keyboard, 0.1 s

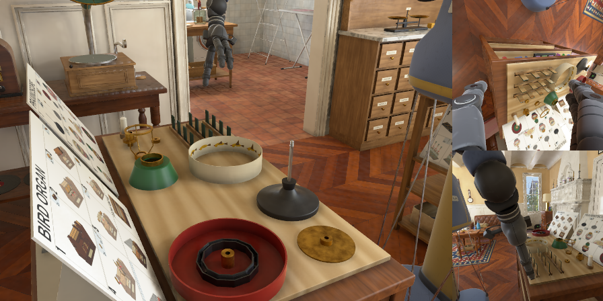R -39 314 1348, -1 81 -59, 43 -53 -73, 152, tips 0 -92 177, 15 90 178, -15 90 178. Camera 493, 0 42 91, 100 0 0

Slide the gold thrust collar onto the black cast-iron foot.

> a7 r1 s13 q1
